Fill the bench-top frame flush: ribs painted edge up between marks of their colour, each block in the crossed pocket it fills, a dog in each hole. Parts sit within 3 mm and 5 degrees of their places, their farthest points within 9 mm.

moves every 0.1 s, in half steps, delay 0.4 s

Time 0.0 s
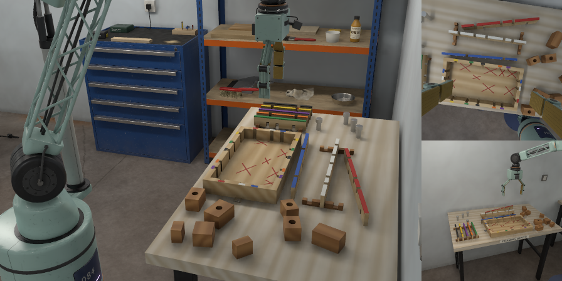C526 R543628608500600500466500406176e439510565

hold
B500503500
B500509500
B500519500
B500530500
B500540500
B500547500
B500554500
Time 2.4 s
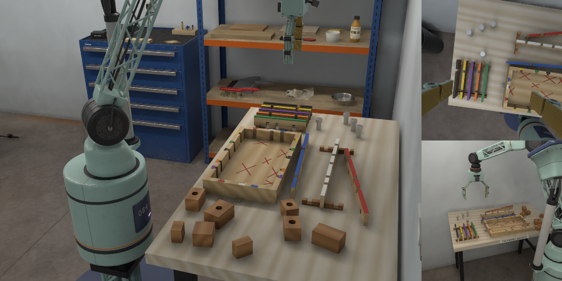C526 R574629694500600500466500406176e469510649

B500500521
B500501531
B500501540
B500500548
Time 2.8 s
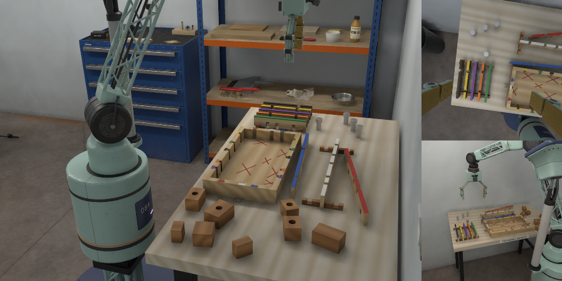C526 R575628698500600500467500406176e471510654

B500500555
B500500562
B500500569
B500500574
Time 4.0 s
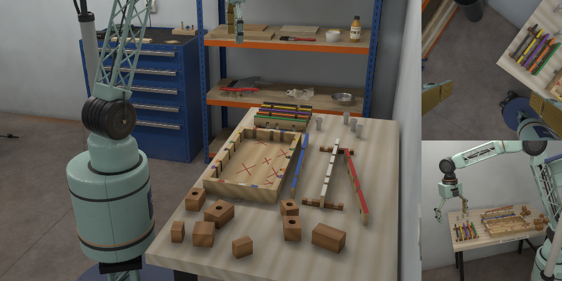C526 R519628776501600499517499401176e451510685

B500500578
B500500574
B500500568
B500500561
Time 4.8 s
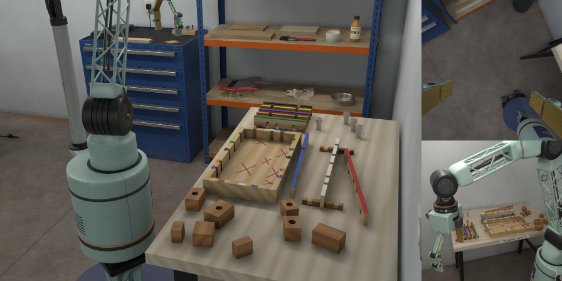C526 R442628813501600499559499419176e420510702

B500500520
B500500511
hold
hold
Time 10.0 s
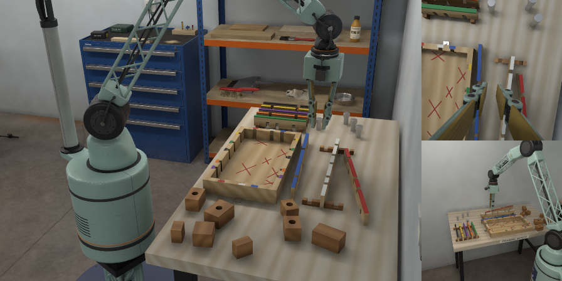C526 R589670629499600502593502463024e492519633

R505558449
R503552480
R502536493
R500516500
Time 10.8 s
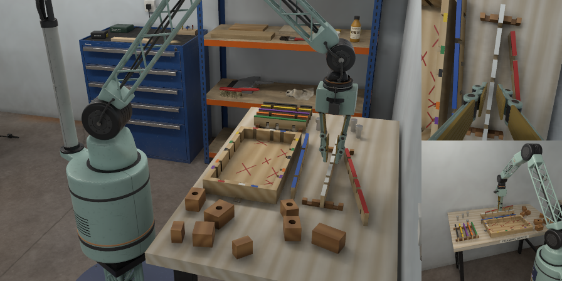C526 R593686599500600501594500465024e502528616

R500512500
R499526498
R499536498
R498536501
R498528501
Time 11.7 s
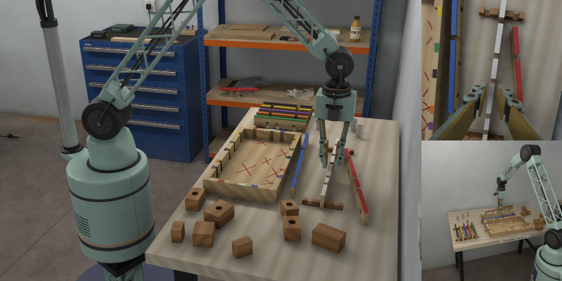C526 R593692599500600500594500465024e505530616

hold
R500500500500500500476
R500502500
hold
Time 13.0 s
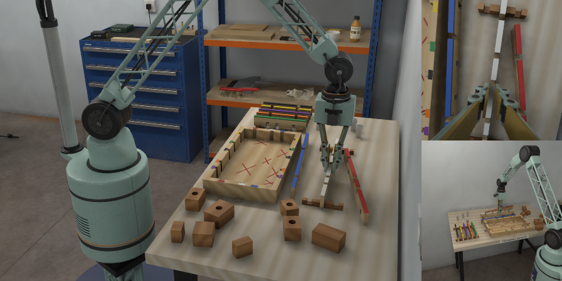C526 R593695599500600500594500465011e506531615

R413442531
R389468541
R378484545
R372498547
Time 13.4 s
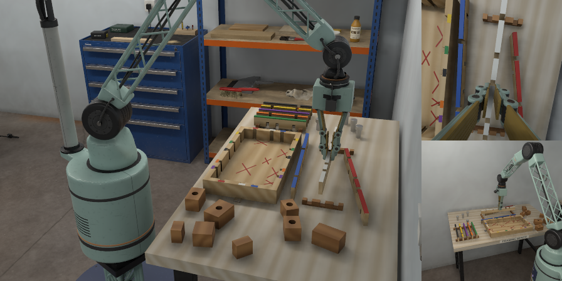C526 R590681600501600500594499465011e499526617

R372498545
R376502544
R382506544
R401514537
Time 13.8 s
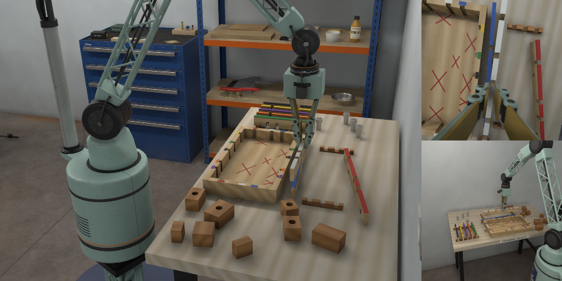C526 R567675609503600499594497465011e480513622

R425522527
R455526516
R479526507
R494516502
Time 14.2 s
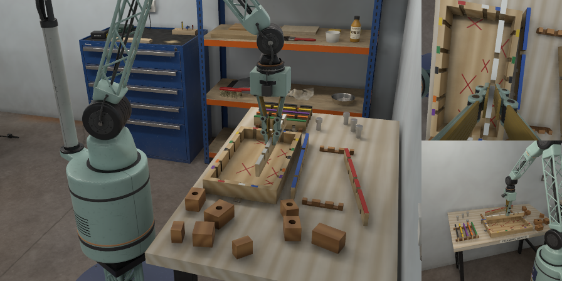C526 R542676618503600499594497465011e463505627

hold
hold
hold
hold
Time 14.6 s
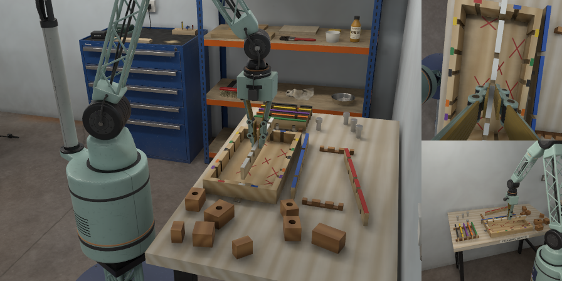C526 R534681621501600500594499465011e460504629

R500502500
R502506499
R502508499
R500510500
R498510501
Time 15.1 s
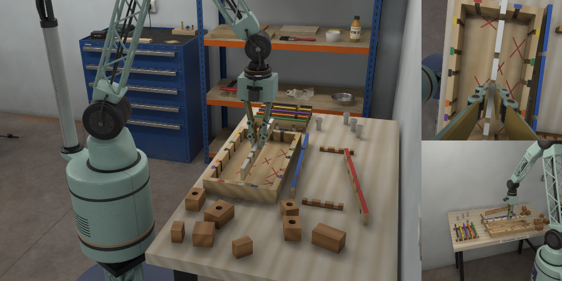C526 R534681621500600500594500465011e461504629

R500512500
R500510500
R500512500
R500510500
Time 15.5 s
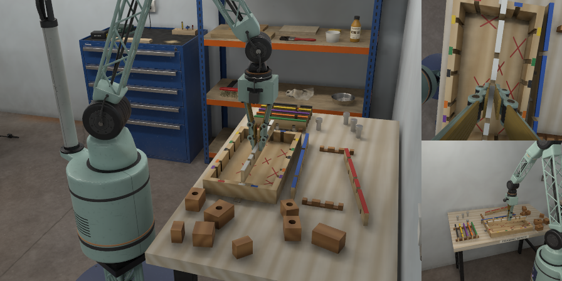C526 R534683621500600500594500465011e462505628

R500512500
R500510500
R500512500
R500510500
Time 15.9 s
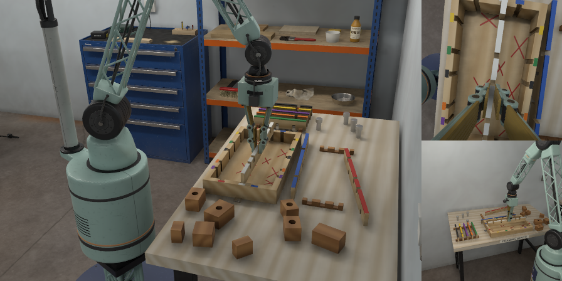C526 R534686621500600500594500465011e465506628

R500512500
R500510500
R500510500
R500510500
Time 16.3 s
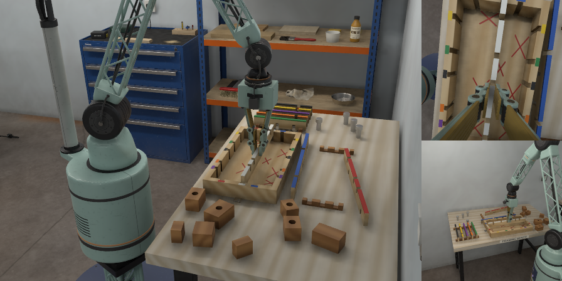C526 R534688621500600500594500465011e467507628

R500510500
R500510500
R500510500
R501512502
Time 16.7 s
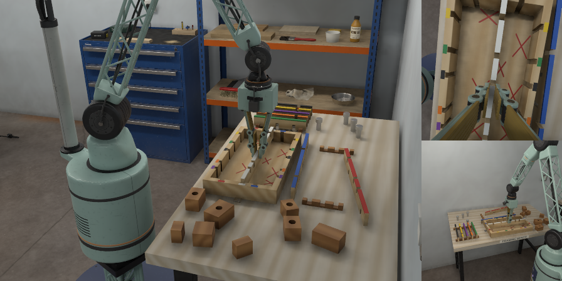C526 R534691621500600500594500465011e469507628

R500512500
R500512500
R500510500
hold
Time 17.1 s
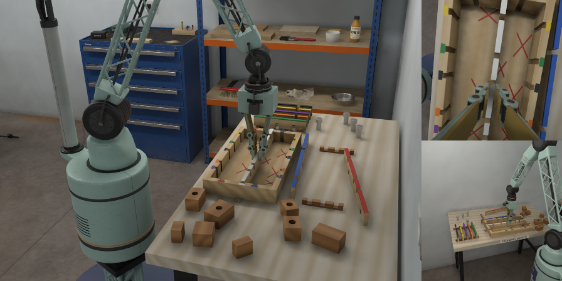C526 R534693621500600500594500465011e471508628

hold
R500500500
hold
hold
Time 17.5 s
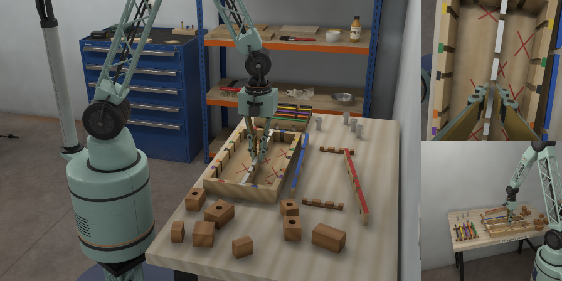C526 R534695621500600500594500465011e473509627

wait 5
R500500500500500500513
hold
hold
hold
R500496500
R500484500
R501466504
R507444521502504499500
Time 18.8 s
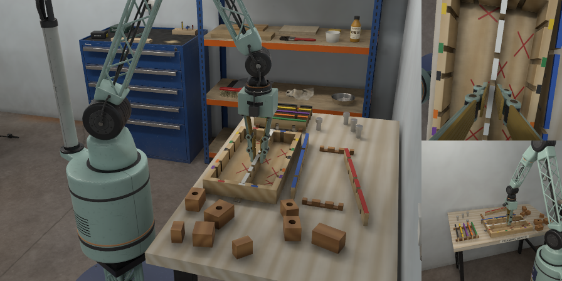C526 R534695621500600500594500465024e473509627

R516434545502510499500
R524446579501522502500
R534470607501534502500
R540490624501544502500
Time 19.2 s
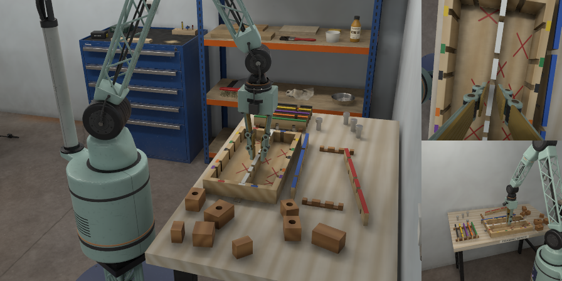C526 R534691621500600500594500465024e470508628

R541498628502550499500
R541502628504556499500
R539502628504558501500
R541502628506562500500
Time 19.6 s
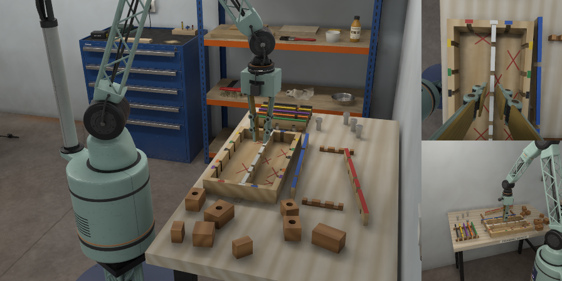C526 R539681635500600499588499452024e463505635

R542502630506564498500
R539502628506564498500
R541502628506564498500
R541504628506562498500
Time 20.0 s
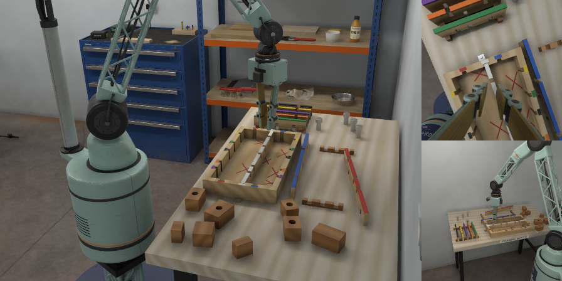C526 R547680661500600498564498423024e469508647

R540502630506560498500
R540504630506556498500
R540504626504550499500
R538504620504542499500
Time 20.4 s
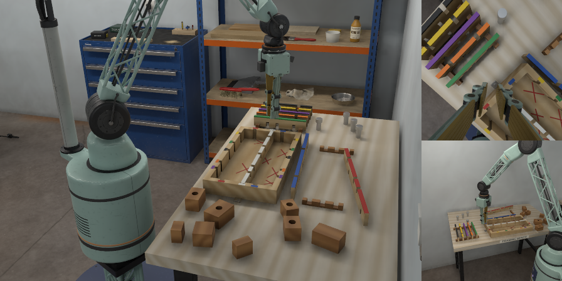C526 R556680687500600498523498403024e476513660

R535510611506534498500
R528520590506522498500
R524528568506512498500
R514530540
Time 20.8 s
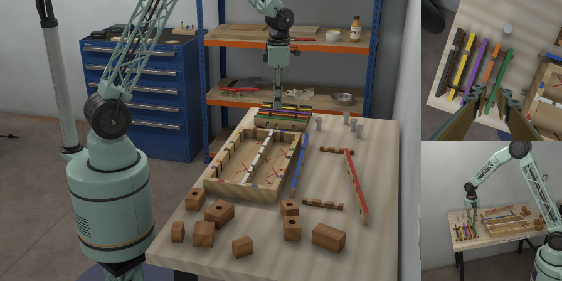C526 R564680713500600498484498401024e483520674

R506526517504502499500
R501516504
hold
R500500500
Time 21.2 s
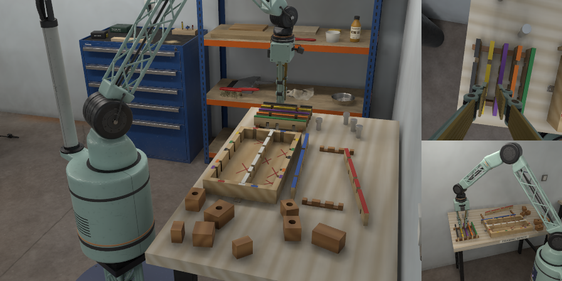C526 R570683732499600498467498406024e489527685

hold
R500504500
R500512500
R500524500
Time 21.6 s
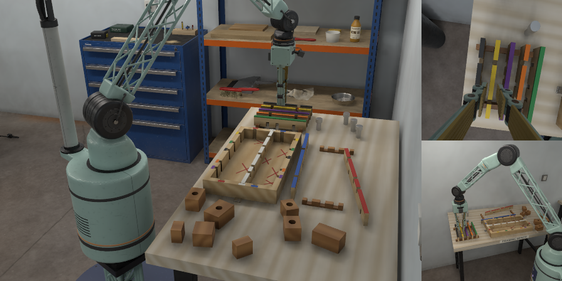C526 R571686734500600499466499406024e491529686

R500534500
R500536500
R500528500
R500516500
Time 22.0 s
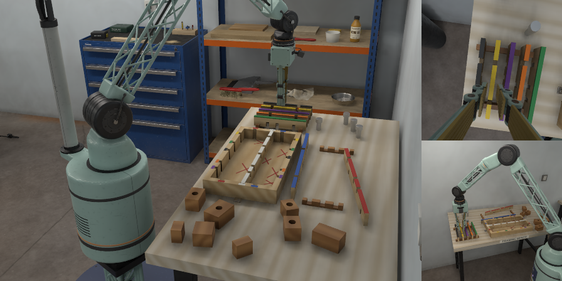C526 R571687734500600500466500406024e491529686

R501506502
hold
R500500500
hold
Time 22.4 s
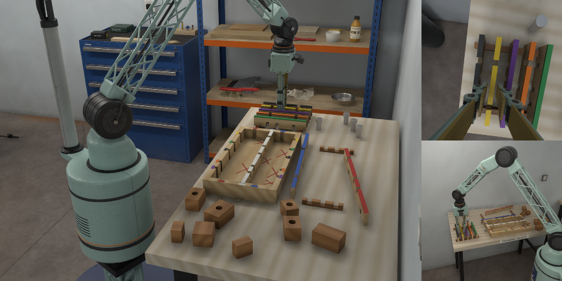C526 R571694734500600500466500406024e494532688

R500500500500500500476
R500502500
hold
hold
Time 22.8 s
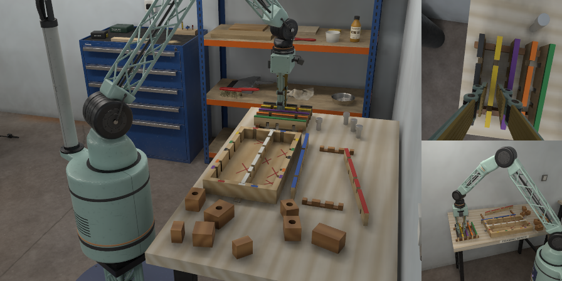C526 R571695734500600500466500406024e494533688

hold
hold
R500496500
R500480500
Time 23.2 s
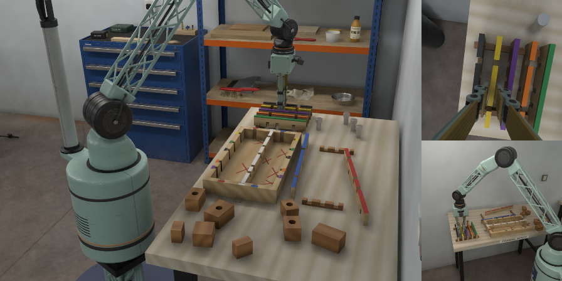C526 R571695734500600500466500406012e494533689

R499458498
R497430492
R490418478
R478426444
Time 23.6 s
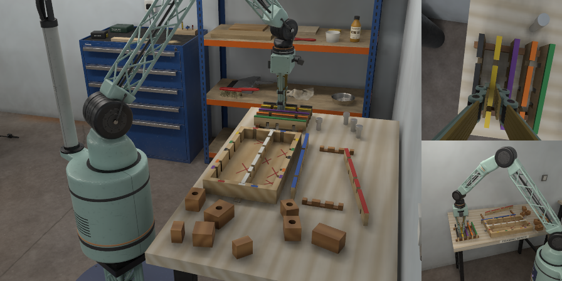C526 R571695734500600500466500406011e494533688

R464446411
R456470388
R450486378
R451498373
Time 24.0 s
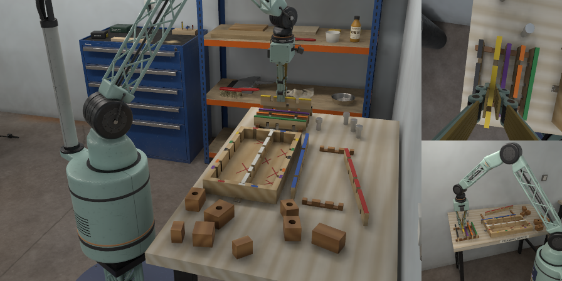C526 R570681731501600500466500406011e488527684

R448500372
R448502372
R449502374
R450502378
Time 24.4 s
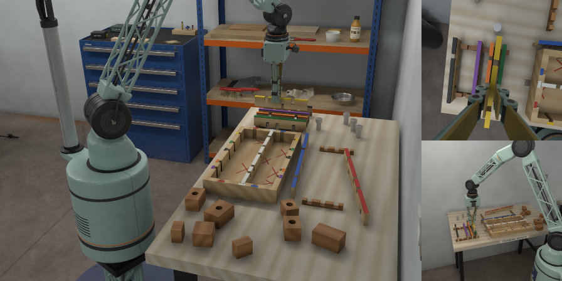C526 R560675708501600502466502406011e478516670

R455506384
R462516403
R471524425
R483528457
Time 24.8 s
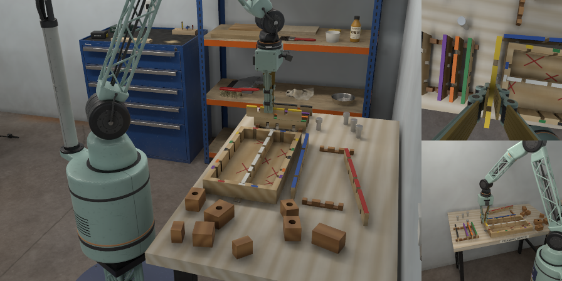C526 R550675682501600502466503406011e469509656

R491524480
R498516494
hold
hold
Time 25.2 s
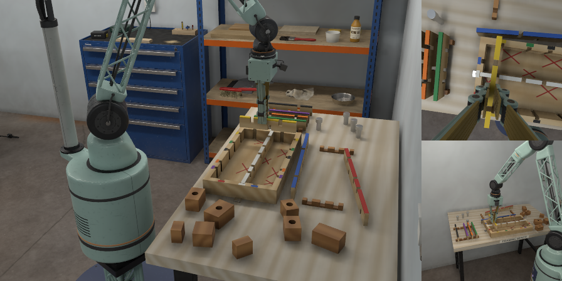C526 R542679664501600502466502406011e464506647

hold
R500502500502500499500
R502504499
R502508499503500497500
R500510500
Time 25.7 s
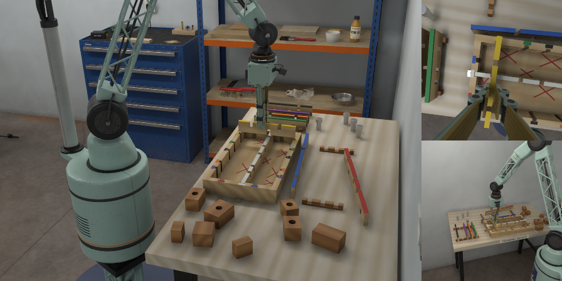C526 R542681662500600500466500406011e467507647

R500510500
R500510500
R500512500
R500512500
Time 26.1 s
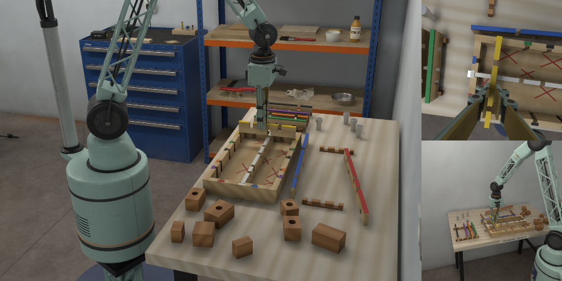C526 R542682662501600501466501406011e467507647

R500510500
R500510500
R500512500
R500512500
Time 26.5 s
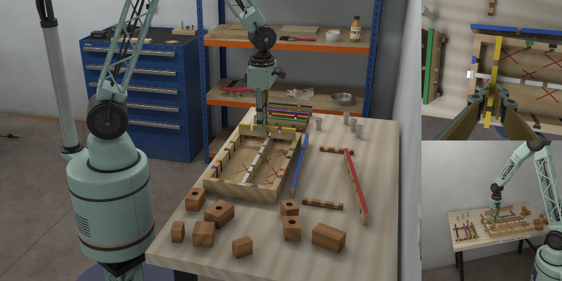C526 R542685662501600501466502406011e468508647

R500512500
R500510500
R500512500
R500512500
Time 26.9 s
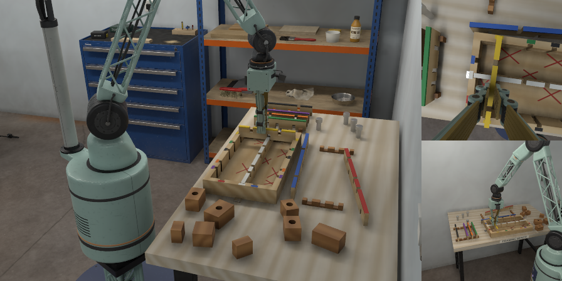C526 R542687662501600501466502406011e470509647

R500512500
R500512500
R500514500
R500514500
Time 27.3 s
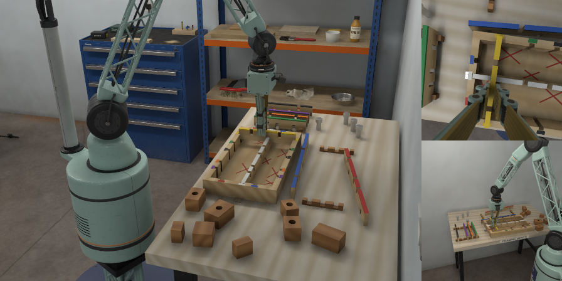C526 R542689662501600501466502406011e472510648

R500514500
R500516500
R500516500
R500516500
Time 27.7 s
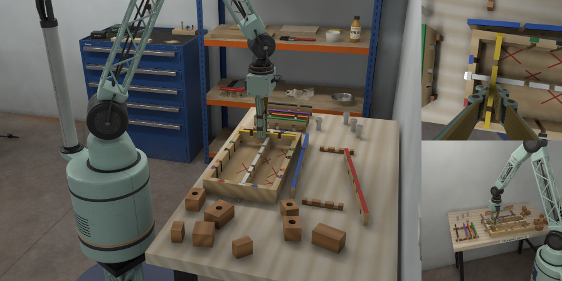C526 R542691662502600501466502406011e474510648

R500512500
hold
hold
R500500500500500500500
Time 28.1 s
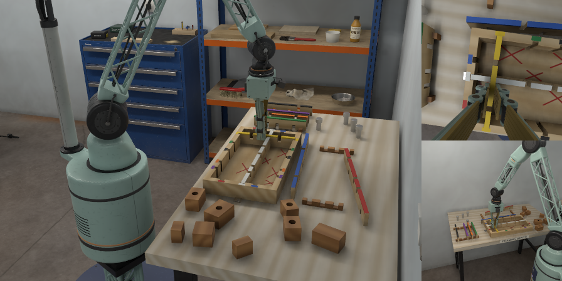C526 R542694662502600501466502406011e476511649

hold
hold
hold
hold
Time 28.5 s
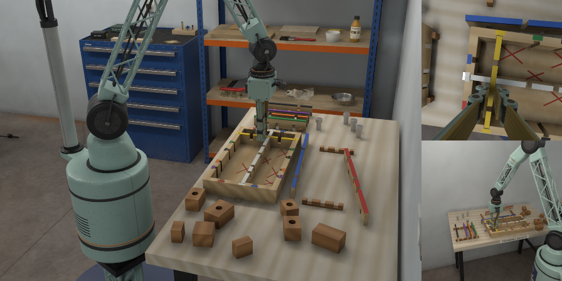C526 R542695662501600502466502406011e477512649

R500500500500500500513
hold
hold
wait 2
R500486500
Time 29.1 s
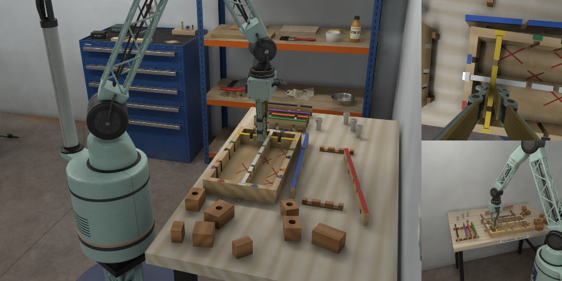C526 R542695662501600501466501406011e477512649

R501470502
R506450511500490500500
R515442524500478500500
R523448536498454501500
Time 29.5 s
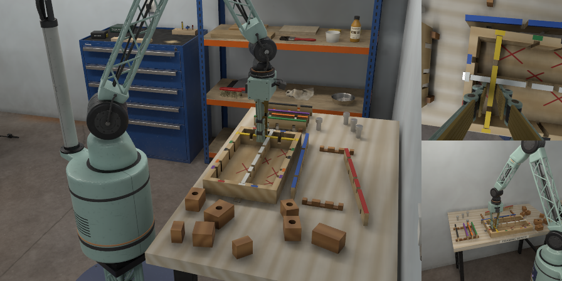C526 R542695662501600501466502406024e477512649

R526464544498432501500
R529484547500420500500
R526492544500416500500
R525498542499416498500
